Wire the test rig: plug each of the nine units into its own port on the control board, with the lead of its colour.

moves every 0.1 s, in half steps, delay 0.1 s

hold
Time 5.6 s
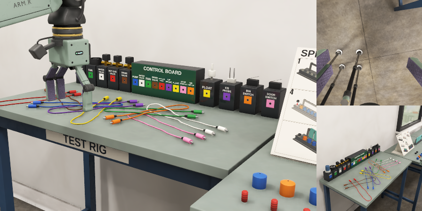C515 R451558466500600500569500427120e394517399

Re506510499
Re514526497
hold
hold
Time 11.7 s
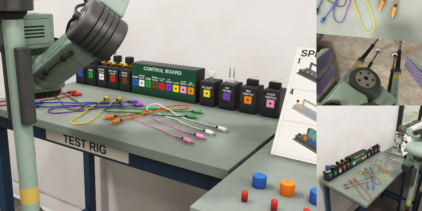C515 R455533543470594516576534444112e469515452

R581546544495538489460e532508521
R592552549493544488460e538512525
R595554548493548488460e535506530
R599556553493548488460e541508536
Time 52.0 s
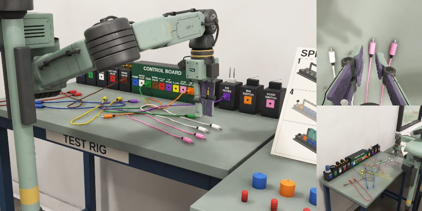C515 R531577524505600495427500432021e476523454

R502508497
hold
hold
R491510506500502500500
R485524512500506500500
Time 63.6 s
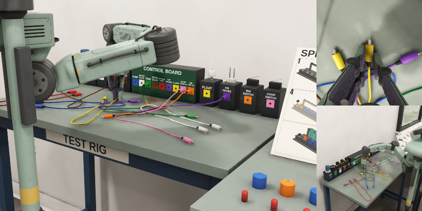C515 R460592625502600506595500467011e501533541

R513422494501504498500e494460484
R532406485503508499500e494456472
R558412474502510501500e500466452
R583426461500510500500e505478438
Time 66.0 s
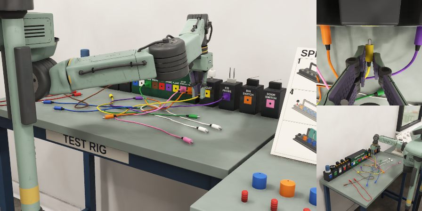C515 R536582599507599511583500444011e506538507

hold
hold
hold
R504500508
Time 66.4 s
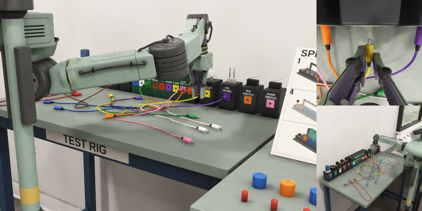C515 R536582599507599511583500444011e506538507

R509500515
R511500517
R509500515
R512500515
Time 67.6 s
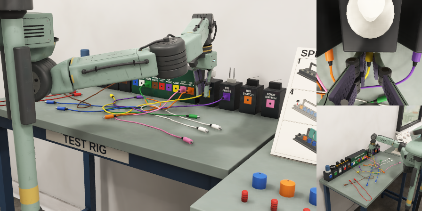C515 R540582605506599509583500444011e506538516

R504500508
R502500504e498492492
R501500503
R500498500
R500498500501500498500
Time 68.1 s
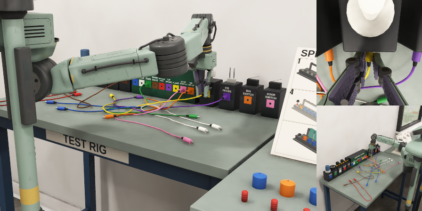C515 R540582605507599510582500443011e506537515

hold
hold
R499498502500500500511
hold
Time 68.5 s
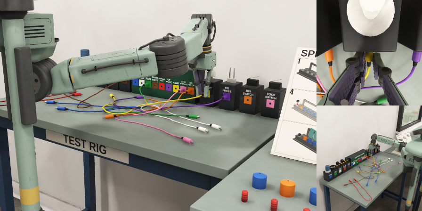C515 R540582605507599510582500443011e506537515

hold
hold
hold
hold
hold
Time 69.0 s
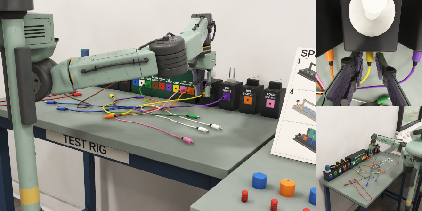C515 R540582605507599510582500443022e506537515

hold
R496478495
R492454487500504500500
R488438471500524500500
R484440456499546502500e489460466
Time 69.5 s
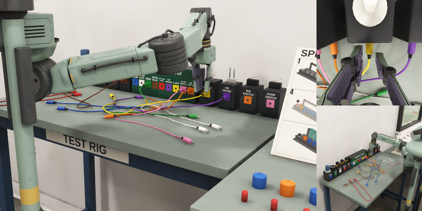C515 R539575603508599510580500441022e505535514

R481462437498566503500e485460450
R477488425498576503500
R480506425498578503500
R482516429498576506500
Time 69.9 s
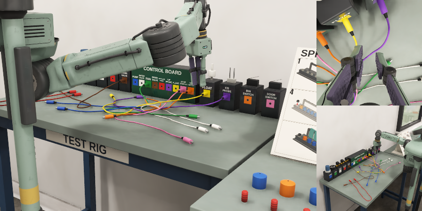C515 R534568588510599505541500409022e503528503

R482528433498578506500e484496444
R482536436499576504500e483496446
R488540453501558503500e489504459
R493540474501536503500
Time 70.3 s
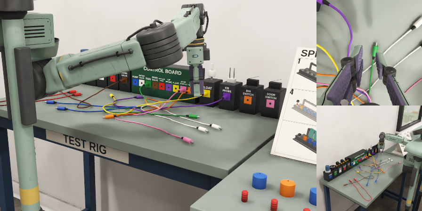C515 R531575574508600499486501401022e500527490

R498526492499516502500
R500508500499504502500
R500500500
hold
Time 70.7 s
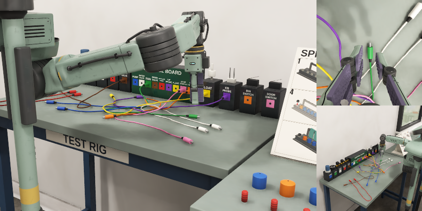C515 R530579572507600498475500403022e499529487

R499502502500500500496
R491510506495498504500
R483522508489498505500
R480538508485498509500
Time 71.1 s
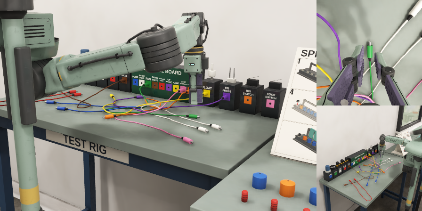C515 R529581573505600496476497403018e500529489

R478550507482498510500
R486548503488498507500e509510523
R495536497e504510505
R498518496
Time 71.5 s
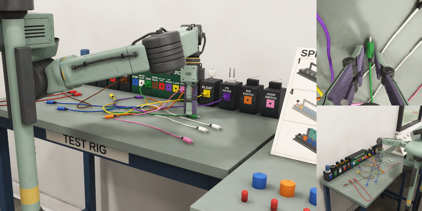C515 R526590574500599486477487404018e502531495

R500506500500500500500
hold
hold
R500502500500500500482
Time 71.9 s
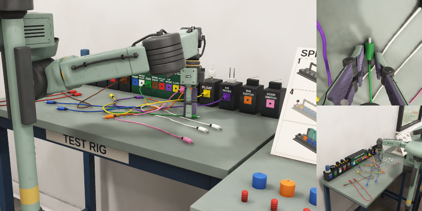C515 R525592573500599486477486404018e503532495

hold
hold
hold
hold
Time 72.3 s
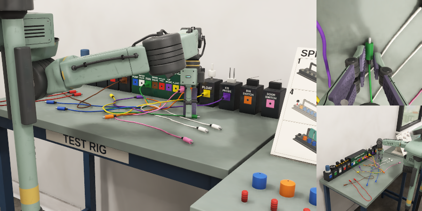C515 R525592574500599486477486404012e503533495

hold
hold
hold
hold
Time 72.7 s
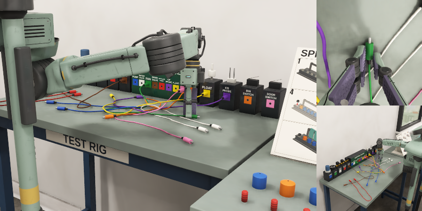C515 R525592573500599486477486404011e503533495

hold
R500476500
R499448502500498500500
R487422513501490498500
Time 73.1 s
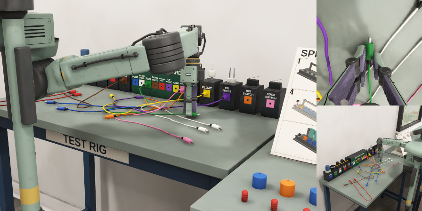C515 R525588574500599486477486404011e502532495

R469410530501480498500e490450522
R441422552501474498500
R421442573503472499500
R413464581503472499500e501478563
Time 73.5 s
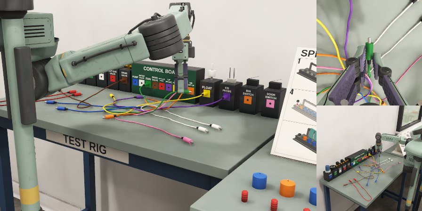C515 R518573580503599487490488401011e501523499

R407470587504474501500e500478572
R410476582504476501500e499484571
R415478578504474501500e497488574
R414480580503474502500e492488581
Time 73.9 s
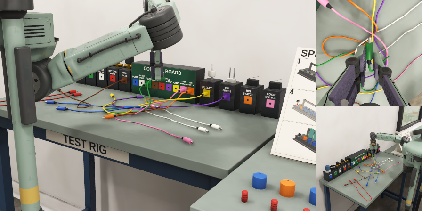C515 R496565600506599491513490401011e500518514

R410482582503474502500e487488585
R408488585504474501500e482490589
R407492587504474501500e477494593
R408498585504474501500e473500595
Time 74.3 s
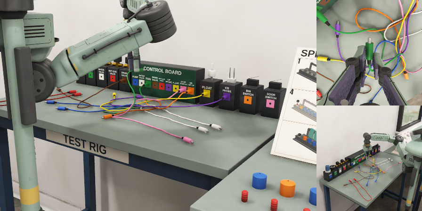C515 R478562616507600494530492405011e497516534

R404504588504472501500e468504596
R405510586504472501500e462506595
R409514584504474501500e456510588
R409520584506474502500e453516586
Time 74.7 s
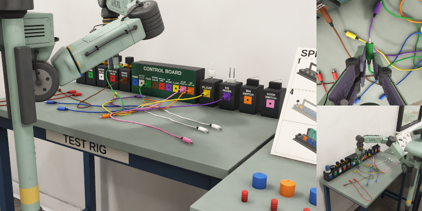C515 R454563637508600498551494414011e489516555

R414524580504476501500e451520582
R414526580503474502500e444520581
R414528580505474503500e439522577
R411530585506474502500e431526576
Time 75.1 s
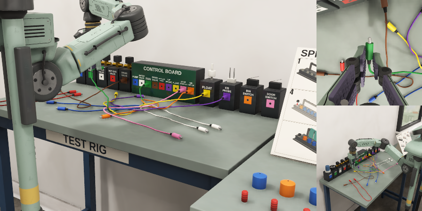C515 R437567652507600501565496424011e477520574

R412532586506474502500e423528574
R423538588503474502500e417530568
R442544589503476502500
R477542568504488501500
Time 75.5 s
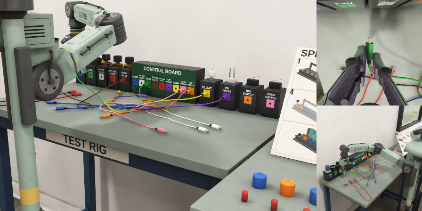C515 R416575673504600504580499441011e459526591

R505536547
R513522523
R507508507
hold
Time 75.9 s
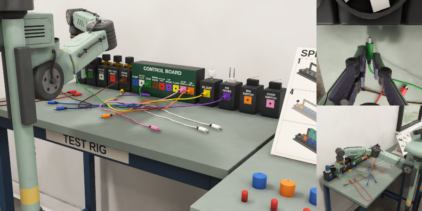C515 R415582682504600505582500443011e450532597

hold
R507498507
R512498515
R513500516
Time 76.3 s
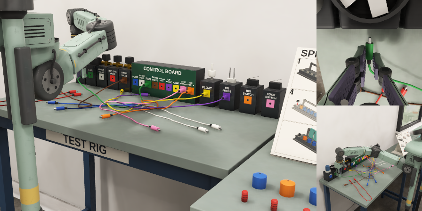C515 R416581683504600506582500443011e450532597

R512500515
R512500515
R512500515
R512500518
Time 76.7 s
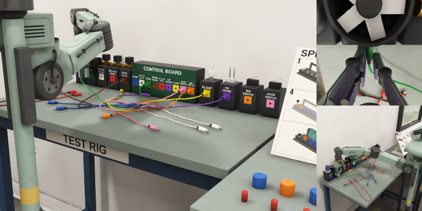C515 R418581686504600505582500443011e447533598

R518500519
R517500518504500498500
hold
hold
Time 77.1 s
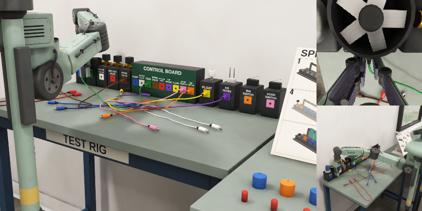C515 R419581687503600504583500444011e444534600

R507500507
R503500502
R502500501
R500500500
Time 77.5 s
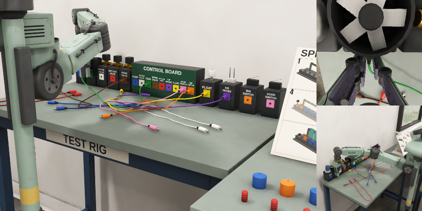C515 R419581687504600505583500444011e445534599

hold
hold
R502500501500500500510
hold
